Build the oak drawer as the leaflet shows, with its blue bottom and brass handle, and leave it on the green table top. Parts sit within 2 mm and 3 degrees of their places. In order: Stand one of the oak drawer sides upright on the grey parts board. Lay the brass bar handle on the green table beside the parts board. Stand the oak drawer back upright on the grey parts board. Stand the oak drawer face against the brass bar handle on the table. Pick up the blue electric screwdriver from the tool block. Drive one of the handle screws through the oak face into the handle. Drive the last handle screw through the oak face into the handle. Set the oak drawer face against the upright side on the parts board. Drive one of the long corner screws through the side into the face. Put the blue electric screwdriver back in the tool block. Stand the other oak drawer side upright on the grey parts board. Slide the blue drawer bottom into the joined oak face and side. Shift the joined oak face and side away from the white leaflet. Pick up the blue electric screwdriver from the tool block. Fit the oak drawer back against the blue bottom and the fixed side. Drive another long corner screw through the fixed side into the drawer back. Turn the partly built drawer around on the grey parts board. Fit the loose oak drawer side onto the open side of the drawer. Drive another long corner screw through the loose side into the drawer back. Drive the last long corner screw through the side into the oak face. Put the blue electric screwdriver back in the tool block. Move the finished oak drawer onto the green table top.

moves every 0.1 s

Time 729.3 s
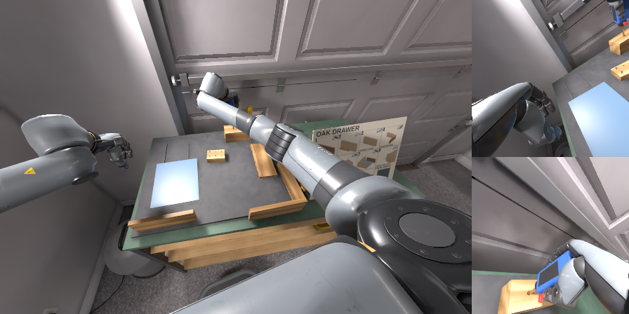C549 R487609427510599510539487591036t508520622i525568625m506575625r486565620e530573329 L405601337500600500533500406030t517476623i526430625m506430624r485430621e370544234

R503503503497501504500
R503503503497500504500
R503502502497500503500
hold
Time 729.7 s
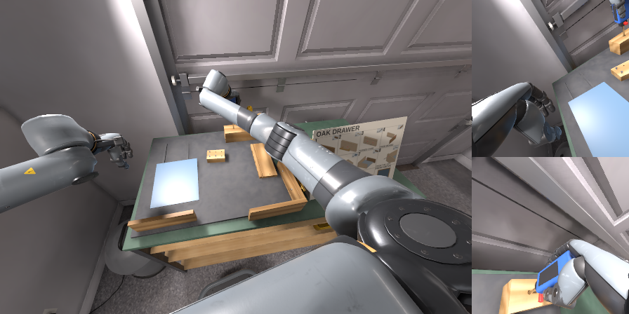C549 R489610428507600506540492591036t508520622i525568625m506575625r486565620e529572329 L405601337500600500533500406030t517476623i526430625m506430624r485430621e370544233

R500499500
hold
L500500499
hold
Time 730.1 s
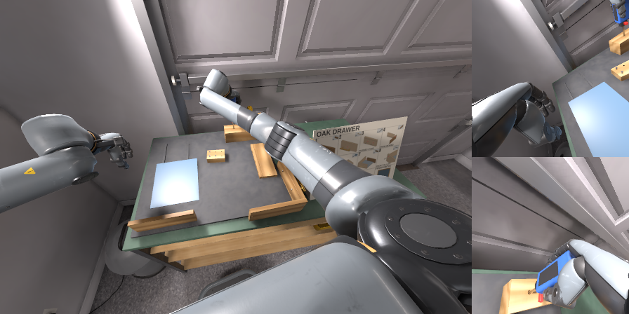C549 R489610428506600506540492591036t508520622i525568625m506575625r486565620e530572329 L405601337500600500533500406030t517476623i526430625m506430624r485430621e370544233

R500501500
R500503499
R499504499
R499505499
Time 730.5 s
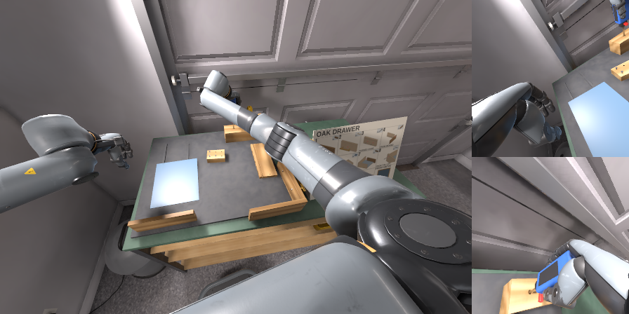C549 R489611428506600506540492591036t508520622i525568625m506575625r486565620e529573329 L405601337500600500533500406030t517476623i526430625m506430624r485430621e370544234

R500498500t512545482
hold
R499497500
hold
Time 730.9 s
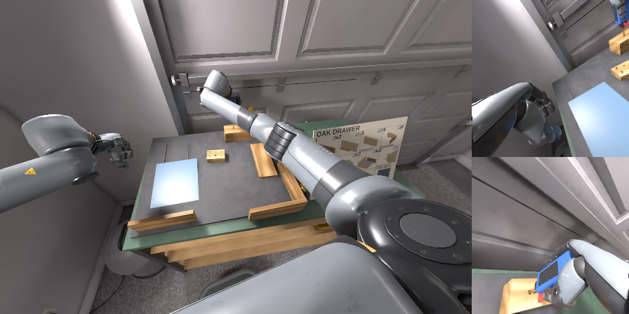C549 R489611428506600505540493591036t509520622i525568625m506575625r486565620e529572329 L405601337500600500533500406030t517476623i526430625m506430624r485430621e370544233

hold
hold
hold
R499498499500500501500
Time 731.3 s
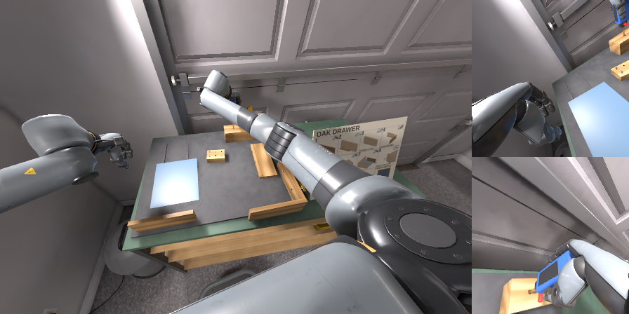C549 R489611428506600505540493591036t509520622i525568625m506575625r486565620e529572329 L405601337500600500533500406030t517476623i526430625m506430624r485430621e370544233

hold
hold
hold
hold
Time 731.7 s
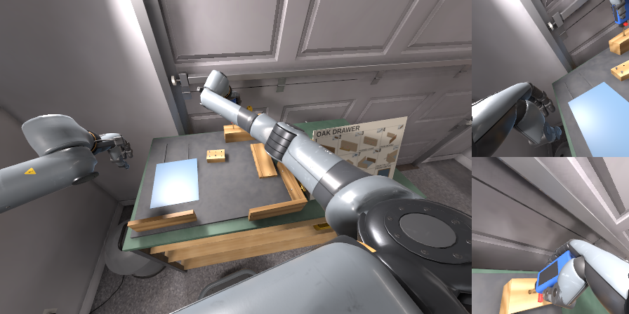C549 R489611428506600505540493591036t509520622i525568625m506575625r486565620e529573329 L405601337500600500533500406030t517476623i526430625m506430624r485430621e370544233

R499500499
R499502499
R500505499
R500507500
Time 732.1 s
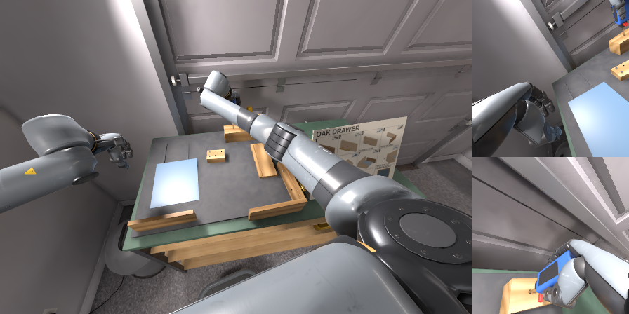C549 R489611428506600506540492591036t509520622i525568625m506575625r486565620e529573329 L405601337500600500533500406030t517476623i526430625m506430624r485430621e370544234

R500508500
R499508500
R500499500500500500500
R499498500
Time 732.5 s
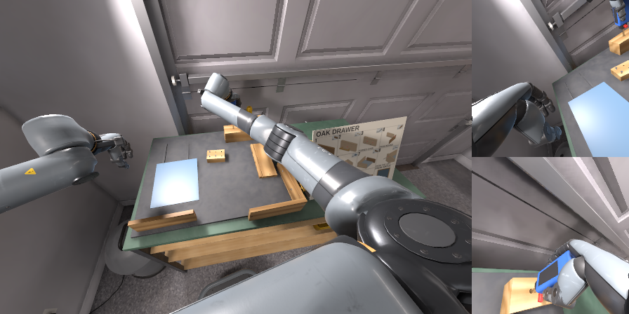C549 R489613429505600506541493591036t509520622i525568625m506575625r486565620e529573329 L405601337500600500533500406030t517476623i526430625m506430624r485430621e370544234

hold
hold
hold
hold
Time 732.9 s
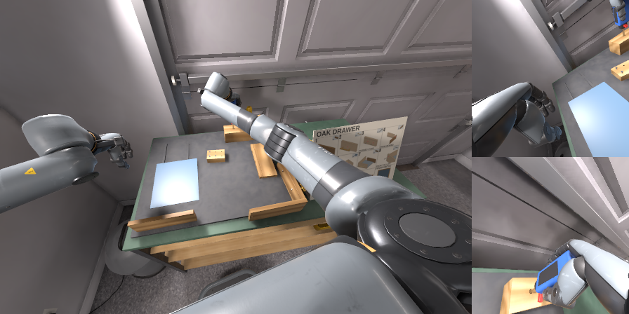C549 R489613428505600505541493591036t509520622i525568625m506575625r486565620e529573329 L405601337500600500533500406030t517476623i526430625m506430624r485430621e370544233

hold
R499499499500500500500
R499501499
R499503499
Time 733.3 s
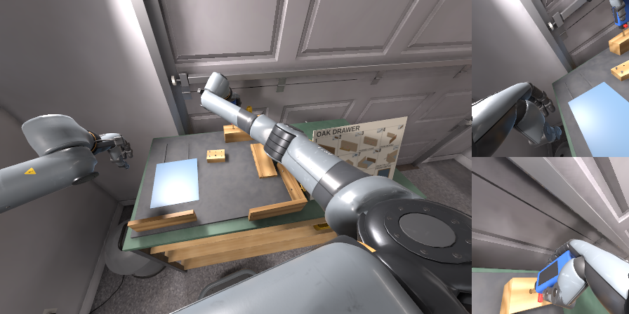C549 R489613428505600505541493591036t509520622i525568625m506575625r486565620e529573329 L405601337500600500533500406030t517476623i526430625m506430624r485430621e370544233

R500504499
R500506499
R500508500
R500509500
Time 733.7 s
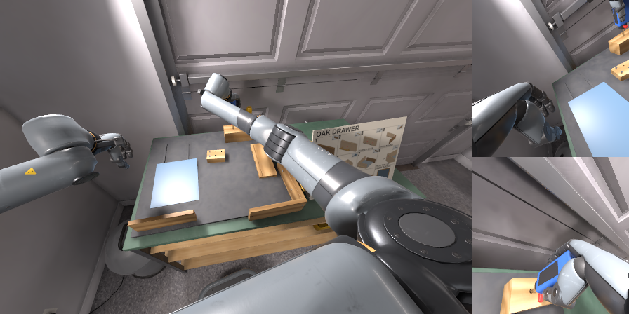C549 R489613429505600506540492591036t509520622i525568625m506575625r486565620e529574329 L405601337500600500533500406030t517476623i526430625m506430624r485430621e370544234

R500510500
R500500501
R499498500
hold
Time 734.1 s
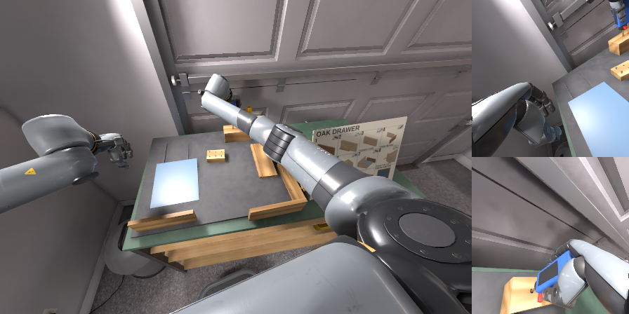C549 R489615428505600505540493591036t509519622i525568625m506575625r486565620e529574328 L405601337500600500533500406030t517476623i526430625m506430624r485430621e370544233

hold
Rt510545482m500483494r500496499
R500498499
Rt509544483i498475490m500484494
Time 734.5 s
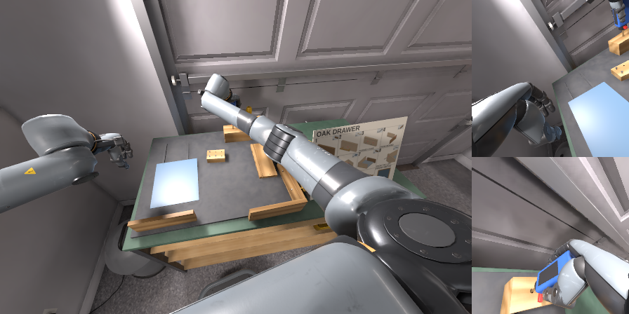C549 R489615428505600505541493591036t509520622i525568625m506575625r486565620e529574328 L405601337500600500533500406030t517476623i526430625m506430624r485430621e370544233

R500499499t504522495i499488497m500492498r500498500
Rt501500500i500501500m500500501r500500499
Rt501499500m500501500r500501500
Rt500499500i500501500m500501500r500502500
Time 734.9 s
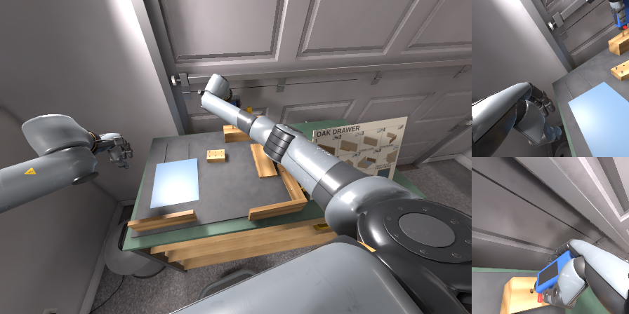C549 R489615429505600505541493591040t509517622i526570625m506577626r486566620e529574328 L405601337500600500533500406030t517476623i526430625m506430624r485430621e370544233

Rt500499500i500501500m500502500r500503500
Rt500498500i500503500m500503500r500504500
Rt504492500i501510500m500509499r499513500
R500500499t507487500i501514499m500515498r498521500
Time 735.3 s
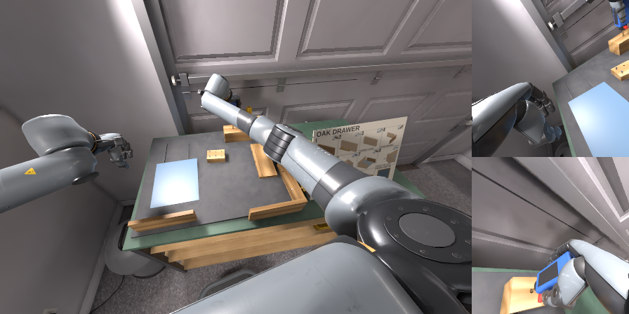C549 R489614429505600505540493591047t510514622i526574625m506581625r485571621e529574329 L405601337500600500533500406030t517476623i526430625m506430624r485430621e370544234

Rt506489501i501514500m500514499r498519500
Rt504495501i501508500m500505500r499510500
Rt502500501m500498500r500502500
Rm500495500
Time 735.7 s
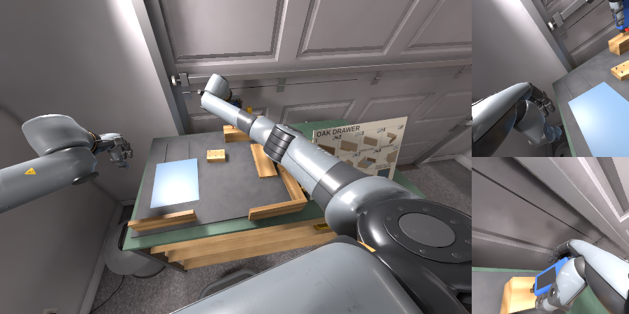C549 R489614428505600505541493591069t516504623i527588625m506592625r484589621e529574328 L405601337500600500533500406030t517476623i526430625m506430624r485430621e370544234

hold
R500501500
hold
R500501500
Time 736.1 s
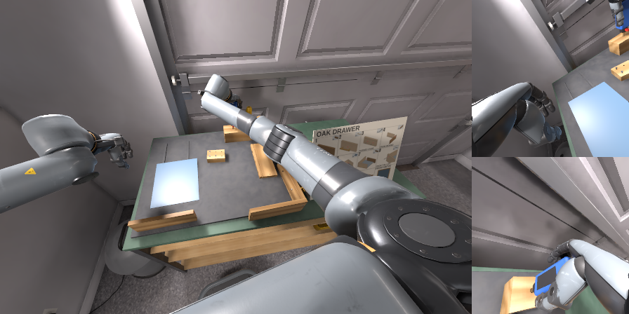C549 R489615429505600505541493591066t517505624i527588625m506589624r484588621e529574328 L405601337500600500533500406030t517476623i526430625m506430624r485430621e370544234

hold
R500501499
hold
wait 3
R500498500
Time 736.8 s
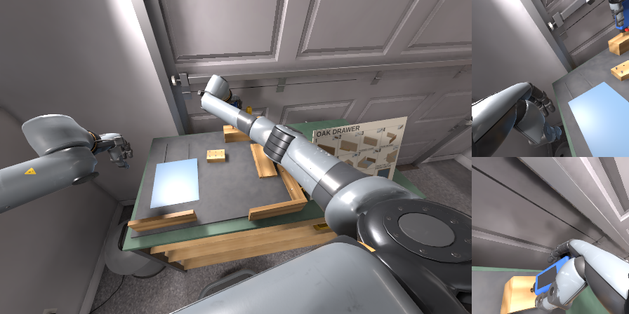C549 R489615428505600505541493591066t517505624i527588625m506589624r484588621e529574328 L405601337500600500533500406030t517476623i526430625m506430624r485430621e370544234

R500497500
R500492500
R500486500
R500476500
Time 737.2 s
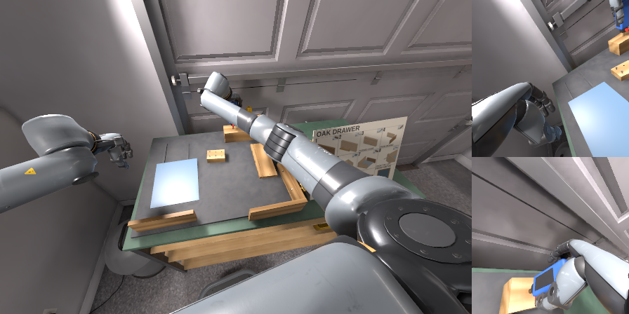C549 R489612428505600505541493591066t517505624i527588625m506589624r484588621e529573329 L405601337500600500533500406030t517476623i526430625m506430624r485430621e370544233

R500468500
R500464500
R500464499
R500470499
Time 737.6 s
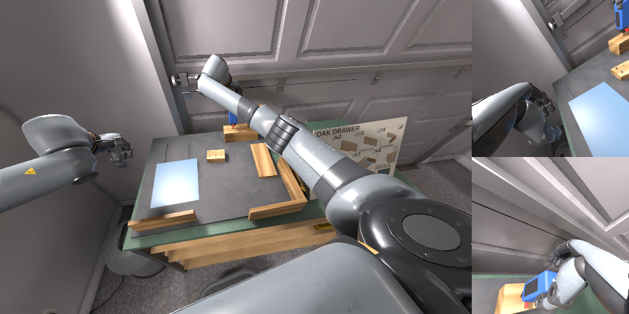C549 R489597428505600506540493591066t517505624i527588625m506589624r484588621e530568330 L405601337500600500533500406030t517476623i526430625m506430624r485430621e370544234

R500479500
R500488500
R500495500
hold
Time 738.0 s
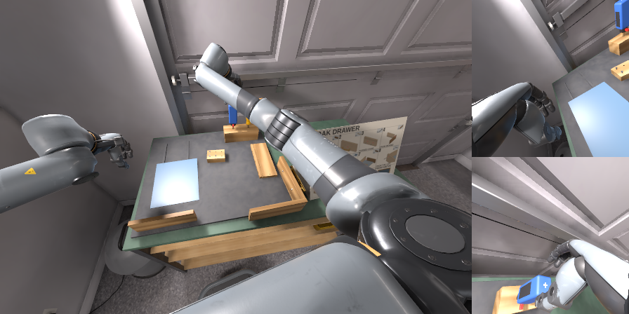C549 R489591428505600505540493591066t517505624i527588625m506589624r484588621e529565331 L405601337500600500533500406030t517476623i526430625m506430624r485430621e370544234

hold
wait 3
R500501501
hold
R500500500
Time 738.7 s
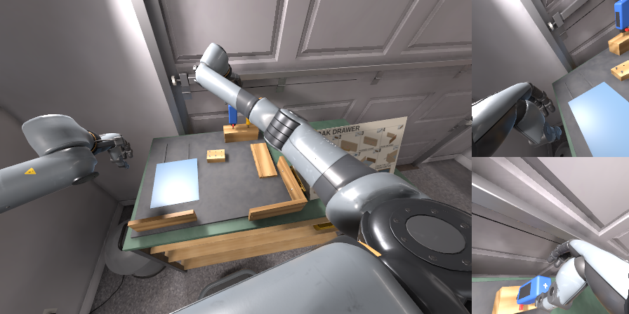C549 R489592429506600505540493591066t517505624i527588625m506589624r484588621e529565331 L405601337500600500533500406030t517476623i526430625m506430624r485430621e370544234

hold
hold
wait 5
R501499497500499500500t500502500i500498500m500497500r500497500
R503499492500497500500t500504500m500499500
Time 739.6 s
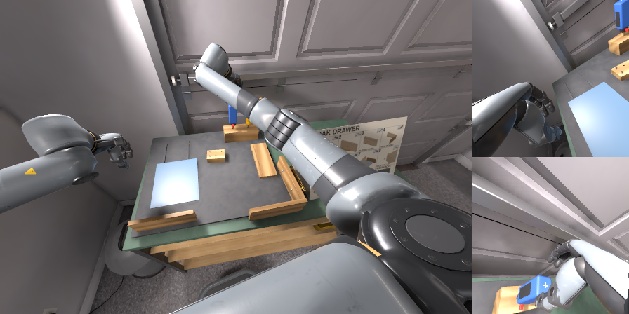C549 R489591428505600506540493591066t517505624i527587625m506588624r484588621e530565331 L405601337500600500533500406030t517476623i526430625m506430624r485430621e370544234

R506499486499494500500t501516500i499491500m500495500
R508497480499492501500t500501500i500499500m500499500e533517500
R510496472498490501500t501511499i500493500m500495500e538518498
R512496466498487501500t500494500i500503500m500501500
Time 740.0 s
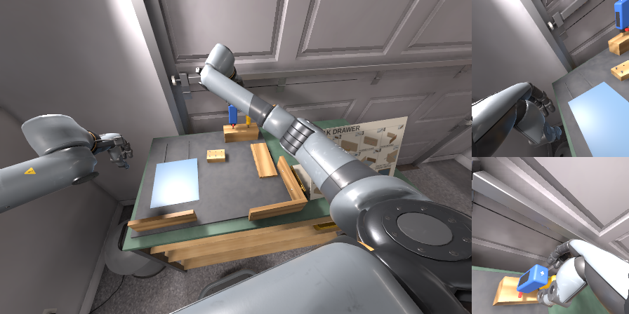C549 R491590422504600506531493595054t517513624i527583625m506585624r484586621e543572331 L405601337500600500533500406030t517476623i526430625m506430624r485430621e370544233

R514494462498485501500m500501500
R515494459497484500500
R516494456497483500500
R516494454497482501500
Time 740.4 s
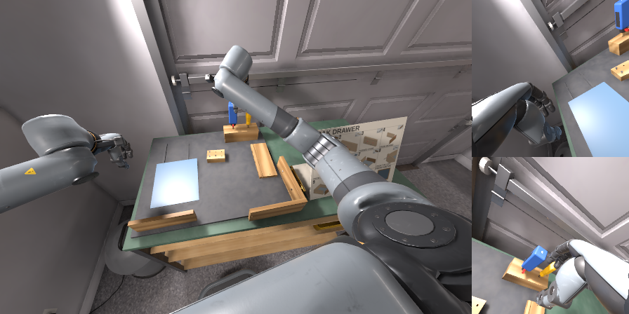C549 R498588402502600505506495600059t517509624i527584625m506585624r484586621e560582326 L405601337500600500533500406030t517476623i526430625m506430624r485430621e370544233

R517493452497481501500
R518492452497481501500e536510481
R516493456497482500500
R514494461497484500500
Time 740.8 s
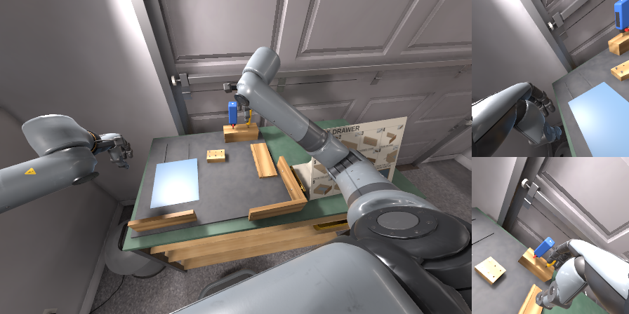C549 R505585383501600503479497598060t517509624i527585625m506585624r484586621e575587318 L405601337500600500533500406030t517476623i526430625m506430624r485430621e370544234

R510496471497488500500
R506497482498492500500
R503499491
hold
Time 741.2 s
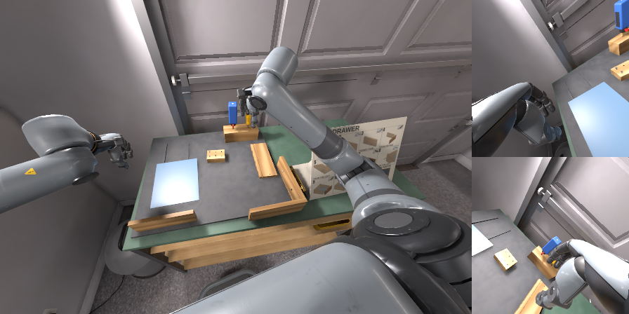C549 R509583373500600501467499594060t517509624i527585625m506585624r484586621e580589313 L405601337500600500533500406030t517476623i526430625m506430624r485430621e370544234

hold
hold
B500500497
B500500488
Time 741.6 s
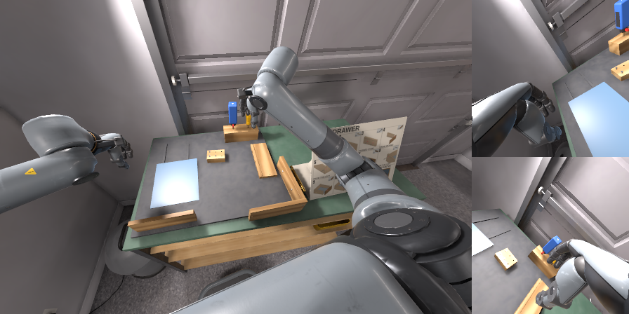C549 R509583373500600501467499594060t517509624i527585625m506585624r484586621e580589313 L405601337500600500533500406030t517476623i526430625m506430624r485430621e370544234

B500500475
L501500501 B500500460
R503500501 B500500449
L503500501 B499500439
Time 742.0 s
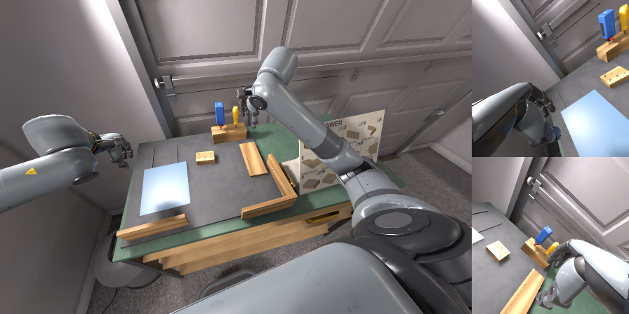C549 R509583373501600501467499594060t517509624i527585625m506585624r484586621e581589314 L405601337500600500533500406030t517476623i526430625m506430624r485430621e371544234

R502500500 B499500432
B500500426
L500499500 B500500423
R501500500 B499500422
